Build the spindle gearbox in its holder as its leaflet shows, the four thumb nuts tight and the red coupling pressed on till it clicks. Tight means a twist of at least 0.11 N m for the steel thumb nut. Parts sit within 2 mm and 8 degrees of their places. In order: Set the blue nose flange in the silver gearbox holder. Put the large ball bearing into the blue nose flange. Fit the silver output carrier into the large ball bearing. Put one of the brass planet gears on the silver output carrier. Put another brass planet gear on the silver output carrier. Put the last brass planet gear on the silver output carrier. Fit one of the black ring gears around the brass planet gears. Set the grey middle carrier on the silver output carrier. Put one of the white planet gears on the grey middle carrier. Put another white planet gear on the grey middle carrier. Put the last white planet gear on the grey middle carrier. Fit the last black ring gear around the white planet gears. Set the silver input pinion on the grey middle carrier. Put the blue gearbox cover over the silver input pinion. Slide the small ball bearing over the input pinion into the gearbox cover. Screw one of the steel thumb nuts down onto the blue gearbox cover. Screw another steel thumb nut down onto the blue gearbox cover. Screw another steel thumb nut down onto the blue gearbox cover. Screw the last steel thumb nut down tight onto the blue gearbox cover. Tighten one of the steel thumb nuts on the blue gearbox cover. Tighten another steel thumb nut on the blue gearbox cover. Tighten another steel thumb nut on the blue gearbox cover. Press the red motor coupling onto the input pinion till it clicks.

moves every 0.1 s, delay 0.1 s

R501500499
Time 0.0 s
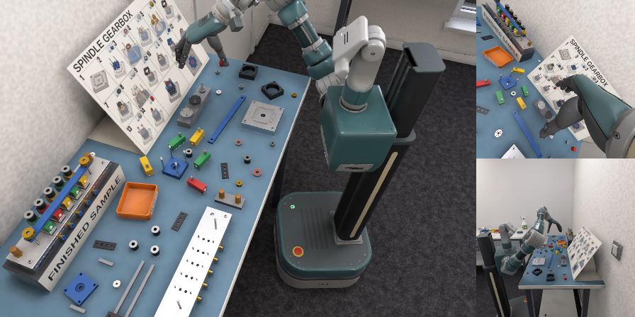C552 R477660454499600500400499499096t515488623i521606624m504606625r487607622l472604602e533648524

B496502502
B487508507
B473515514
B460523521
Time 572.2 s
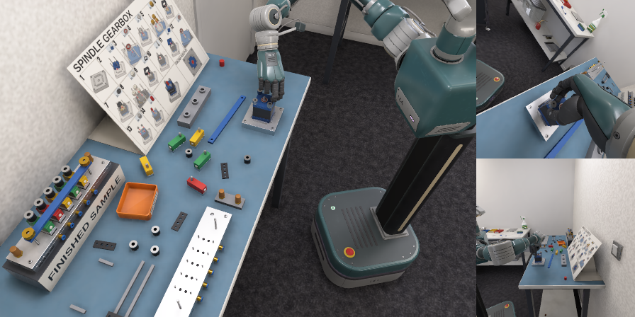C552 R528703471500600500524500403021t515529625i524564625m506565625r490540564l478540558e575647555

R501499499500449500500e466499466
R501499499500449501500l501500501
R501499499500449501500
R501500499500460500500e479496470
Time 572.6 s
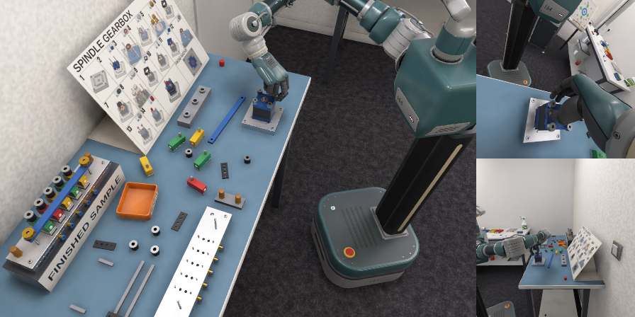C552 R528703471500600499581500442021t515529625i524564625m506565625r490540566l479539559e562647543

R501500499501479500500
hold
hold
Rt500506500i500496500m500495500
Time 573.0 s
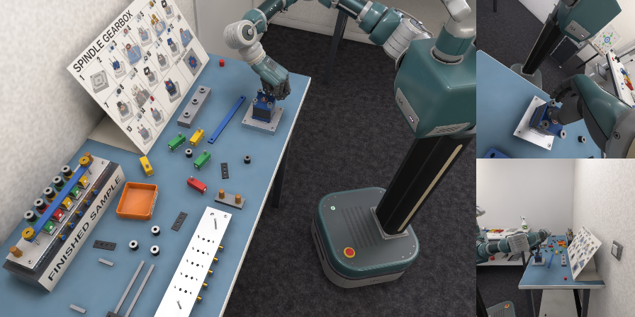C552 R528703471500600500594500466021t515529625i524564625m506565625r490540566l479540559e557645535

hold
Rt500506500i500496500m500495500
Rt500506500i500495500m500495500
Rt500501499m500495500
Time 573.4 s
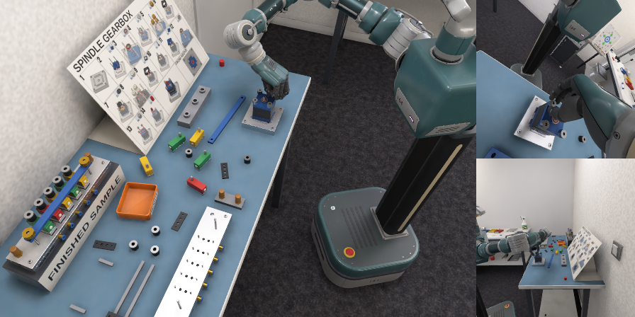C552 R528703471500600500594500466011t515534625i524561625m506559625r490540566l479540559e557645535

Rt500503499i499499500m500499500
Rt501511497i498497499m500497498r500500499l500500499
Rt501518494i498494497m500494496r500500497l500500497
Rt502521492i498491496m499492495
Rm499492496r500500497l501500497
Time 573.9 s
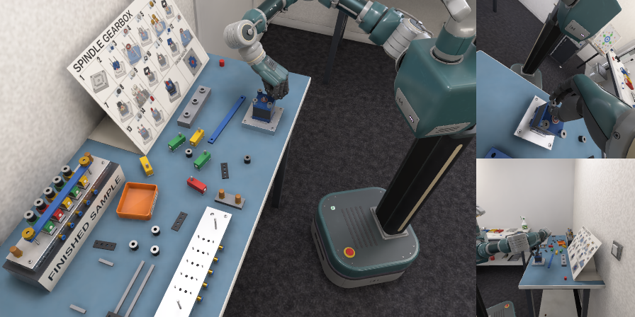C552 R528703471500600500594500466008t515536625i523560626m506558625r490540565l479540558e557645535

R502499499500505500500t502513496i499492498m500495498r500500497
R502499500500516500500t502514495i499490497l501501498
R502499500500525500500t502517494r500500497l500500498
R502499500500529500500t503519493i498489496m500495498l500500498
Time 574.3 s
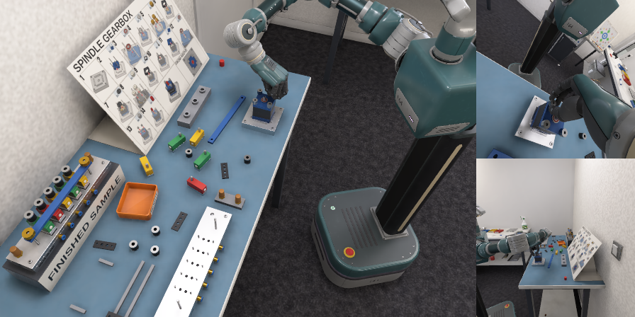C552 R527703471500600500591500458006t514537624i524560625m506555624r490540561l479540555e558646537

R502499499500529500500r500501497l500500498
R502499499500529500500t506519493l500501498
R502499499500529500500t507519493i498491497m499493497r500501498
R502500499500530500500
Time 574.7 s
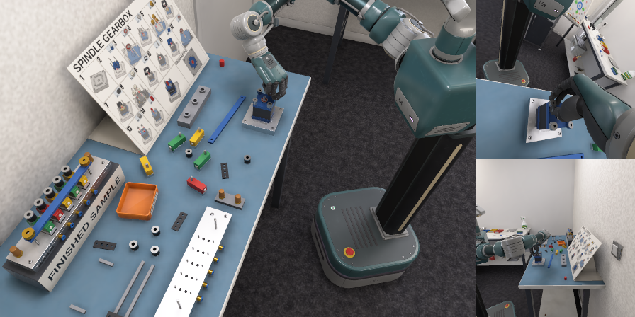C552 R528703471500600500568500426005t511537624i524558625m507557625r490541558l479540552e564646545

R502500498500530500500
R502500498500529500500t509519493i497493497r500501499l500501499
R502499498500529500500
R501499498500529500500t511519493m500492496r499501499e520497515
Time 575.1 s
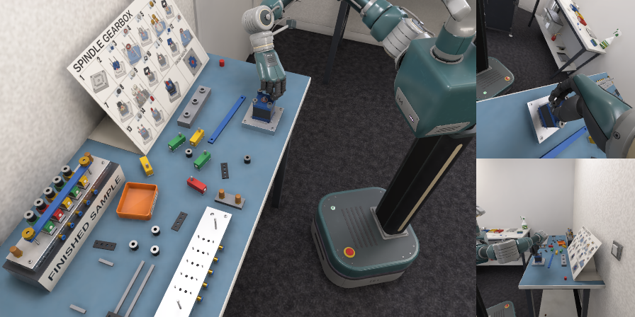C552 R528703471500600500533500406004t510537624i525556625m506557625r490541557l478541551e572647552

R502500498500529499500
R503500498500529499500t511519493i498489496m500498499r500501500
R504499498500523500500
R503499498e507504506
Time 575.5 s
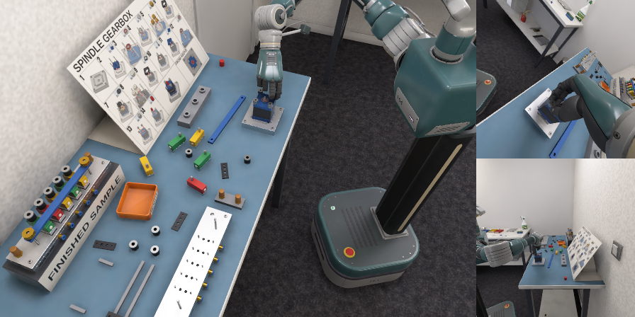C552 R528703471500600500494500400002t511538624i524559625m506552623r490542556l478542551e579646557

R502500498500504500500t513518493
hold
Rt514518494i497488496
Rt511513496i498491497m500499500
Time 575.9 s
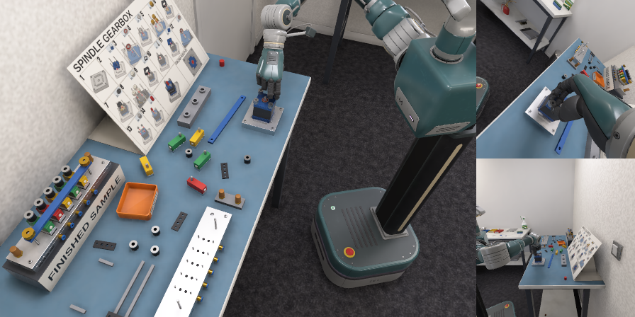C552 R528703471500600499483499401002t510539623i524559625m506552623r490543556l478542551e580647559

Rt504504499i499497499m500499500
Rt500499500i500500499m500501500
Rt500499500i500501500m500502500
Rt501499500i500502500m500503500
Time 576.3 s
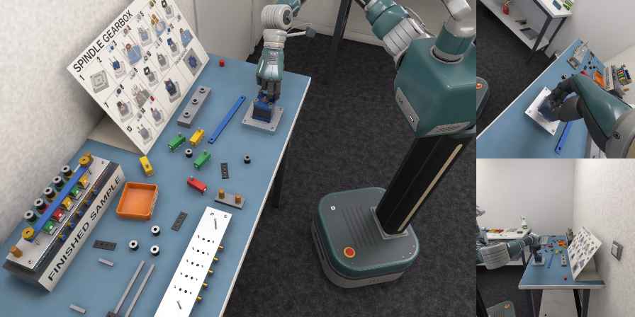C552 R528703471500600499483499402003t509537624i525559625m506552623r490543556l478542551e580647559

Rt502499500i500503500m500503500
Rt503494500i500506500m500507501r500499501l500499501
Rt507494500i500503500m500509501r500498504
Rt508494500i499501500m501507501r500499503l501498505
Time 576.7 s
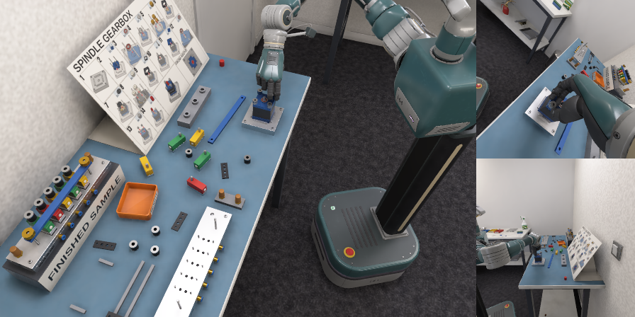C552 R528703471500600499483499402012t508533624i525563625m506557623r490543556l478542551e580647559

Rt505497500m501503501r500499507l501499504
Rt501500500l501498504
Rr500499505l501498503
hold
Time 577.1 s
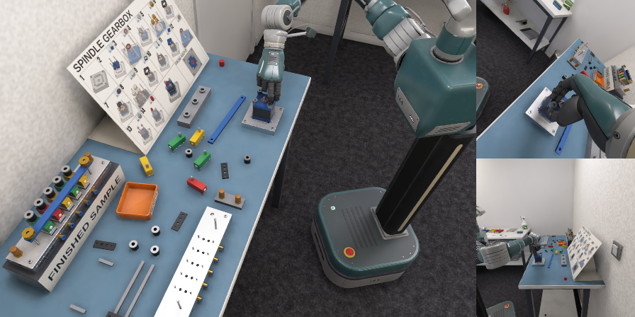C552 R528703471500600499483499401021t516528624i524564625m506564625r490541563l479539556e580647559

Rl500500502
hold
hold
R501490499t500496500i500504500m500505500l500501501
R500481501501498500500
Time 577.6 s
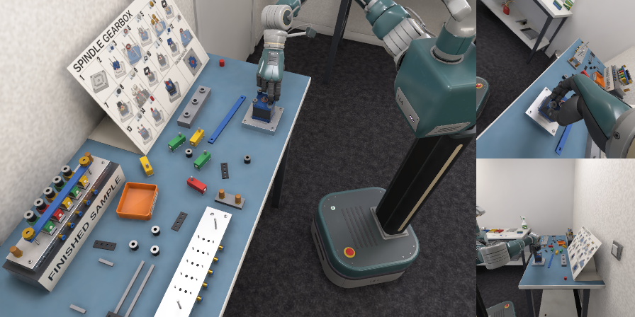C552 R528703471500600499483499401020t515529624i524564625m507564625r490540566l479538559e580647559

R495478509501489501500
R489483518500479501500
R482492527500468500500
R478501533500461500500
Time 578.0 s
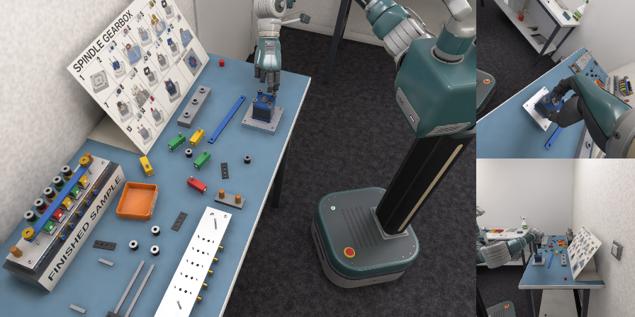C552 R525696476500600500502500400028t515525624i524568625m507569625r490540566l479539560e580646558

R476507536500456500500
R475509538500454501500e469502474
R475509539500454501500e467501469
R475509539500454501500e466503466
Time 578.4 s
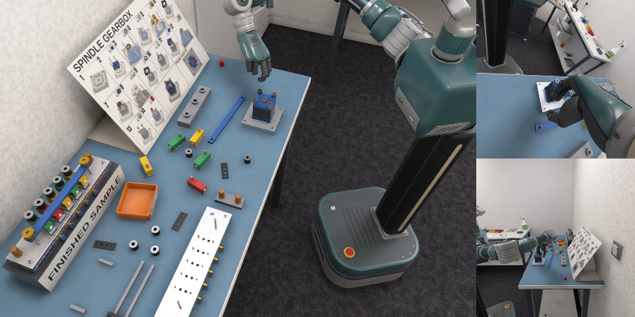C552 R515698491500600499558500419028t515525624i524568625m507569625r490540566l479539560e569648551

R476510539501454500500e468504464
R476510538501454501500e470502463
R479510534502459501500e477490462
R482508530502464501500e482480461
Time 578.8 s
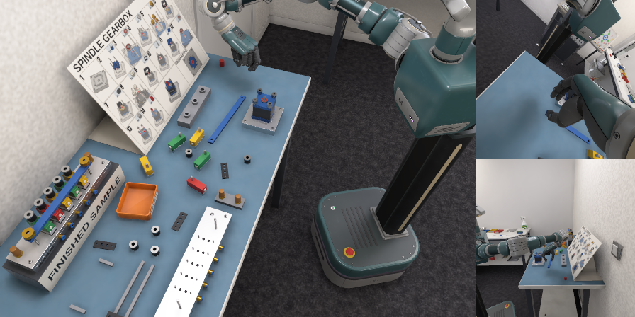C552 R505702506500600498595499468028t515525624i524568625m507569625r490540566l479539560e558649538

R483505529502466501500e485480462
R480506533501462501500e486492467
R477508537501458501500e488504477
R476509538501456501500e492514492
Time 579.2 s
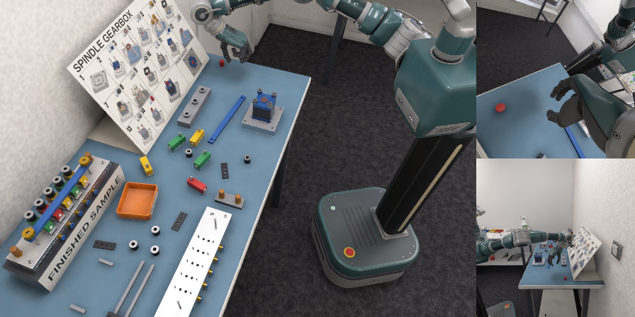C552 R497705518501600498598500518028t515525624i524568625m507569625r490540566l479539560e552643524

R478508536502458502500e497513503
R481508533502463502500e500510507
R484509528502468502500e502508509
R487512522501474501500
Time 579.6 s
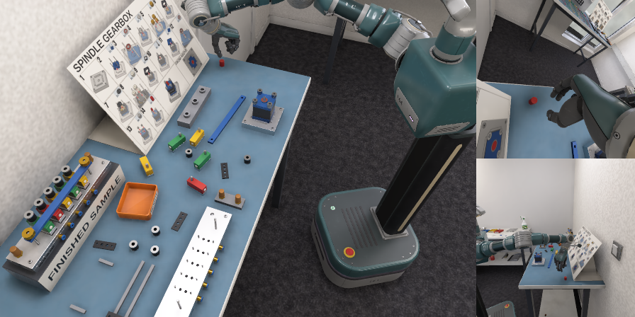C552 R489709532501600499575500566028t515525624i524568625m507569625r490540566l479539560e550647524

R490515516501480501500
R494514509501488501500e500512506
R498510504501494501500
R501505501
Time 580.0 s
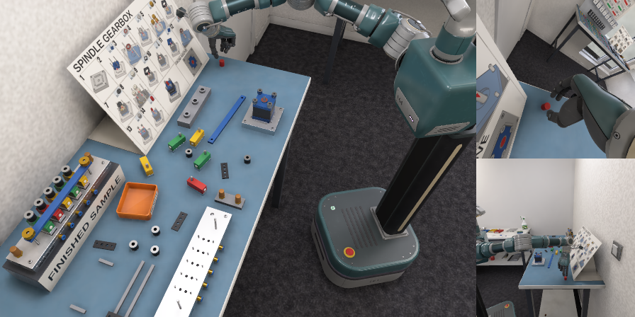C552 R485714538501600499558500582028t515525624i524568625m507569625r490540566l479539560e551650527

R501502500
hold
hold
hold
R502499499
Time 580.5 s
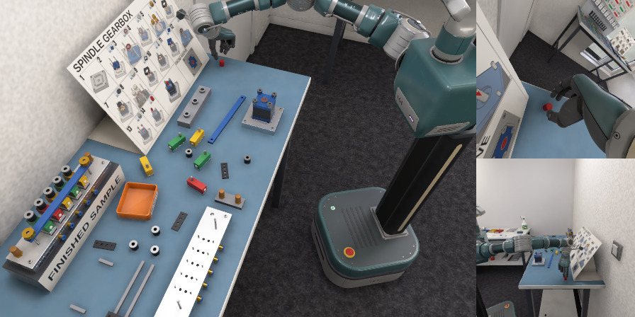C552 R484715538501600500557500582028t515525624i524568625m507569625r490540566l479539560e551651528

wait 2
R502500499
R504505498
R507512497
R506515497
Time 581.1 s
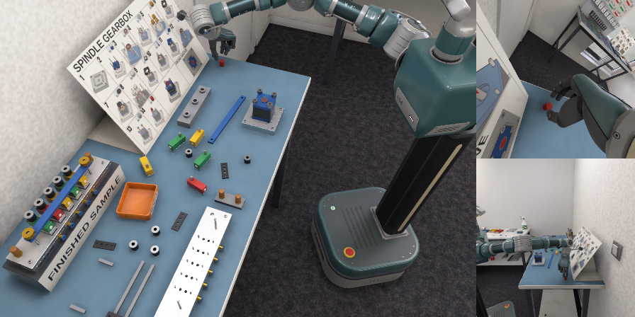C552 R485717538500600500557500582028t515525624i524568625m507569625r490540566l479539560e551651528

R504515498
R501512499500500501500
R501509499
hold
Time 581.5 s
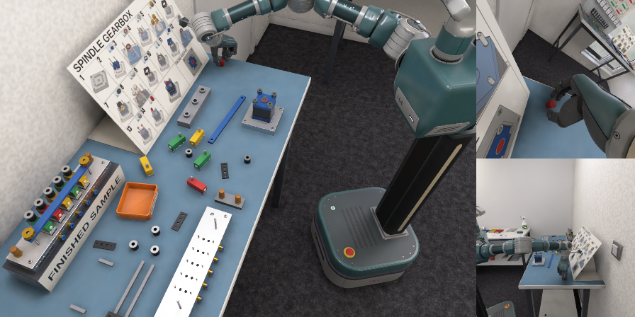C552 R486723538500600500557500582028t515525624i524568625m507569625r490540566l479539560e551653529

hold
hold
Rt500504500i500495500m500495500
Rt500510500i500490500m500490500
Rt500503500i500499500m500499500
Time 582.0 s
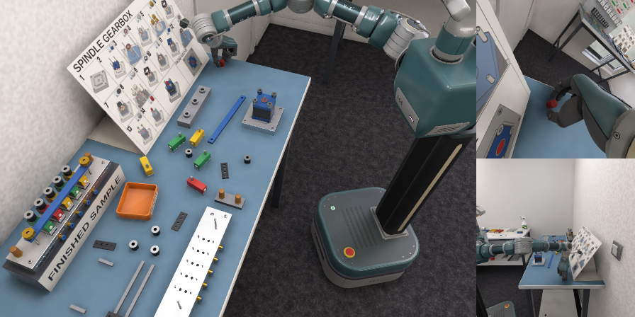C552 R486723538500600500557500582026t515526624i524567625m507568625r490540566l479539560e551654529

Rt500499500i500499500m500499500
Rt500498500m500499500
Rt500504499i500496499m500496499
Rt500501500i500498500m500499500
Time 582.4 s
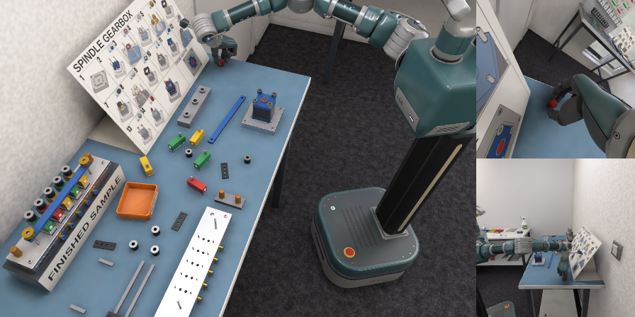C552 R486723538500600500557500582019t515529624i524563625m507563625r490540566l479539560e551654529

Rt500503500i500497500m500497500
Rt500501500i499500500m499500500
Rt501505499i499498499m500498499r500500498l500500498
Rt501508498i499497499m500497499r500500497l501500497
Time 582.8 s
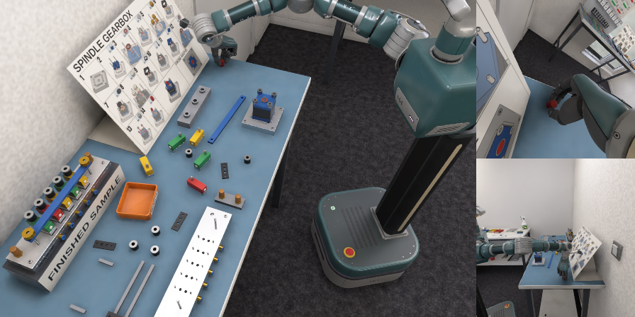C552 R486723538500600500557500582015t515531624i524561625m506560625r490540566l479539560e551654529

Rm500497499
Ri500495499m500496499r500500497l501501497
Rt500507498r500500497
Rt500508498m500496498l500500498
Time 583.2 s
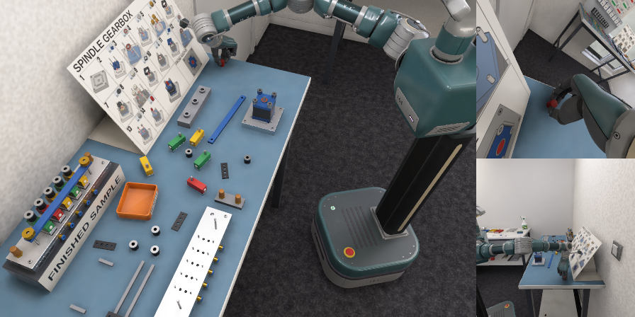C552 R486723538500600500557500582013t515533624i524561625m506560625r491540562l479539556e551654529

Rm499495499r500500497l500500498
Rt501509497i499495498m499495498l500500498
R502498499r500501497l500501498
R502490497500499500500t501510497l500501498
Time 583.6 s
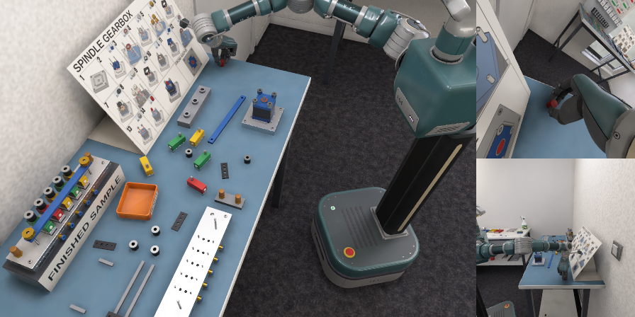C552 R486723538500600500557500582012t515533624i524560625m506559625r491540559l479540553e551654529

R504480494500497500500i499495499
R510473482500492500500r499501499l500501499
R517472469500486500500
R524474454500479500500
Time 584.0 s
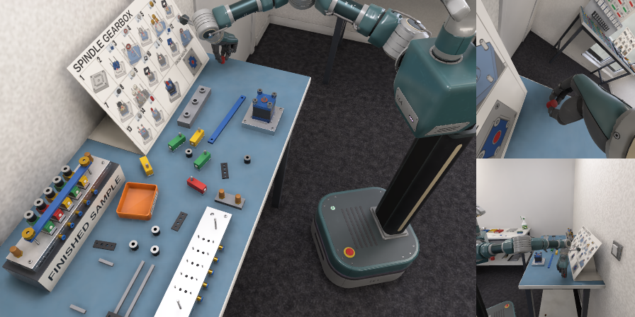C552 R487717535500600500553500585011t515533623i524560625m506559625r490541557l479541551e553650531

R529476445500475500500i499494498r500502499
R531478440500473500500
R531478440500472499500
R531478439500472499500e505479493
